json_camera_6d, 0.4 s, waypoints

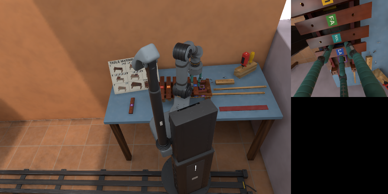R 365 -91 1557, 14 67 73, -43 -62 65, 48. Base. Camera 1329, -15 -67 -73
{"arm": {"position": [0.365, -0.091, 1.557], "rotation": [-0.891, 0.406, -0.204, -0.433, -0.622, 0.652], "gripper": 0.048}, "base": [0.000, 0.000, 0.000]}

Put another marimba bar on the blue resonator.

{"arm": {"position": [0.365, -0.090, 1.558], "rotation": [-0.889, 0.409, -0.203, -0.435, -0.620, 0.653], "gripper": 0.059}, "base": [0.000, 0.000, 0.000]}
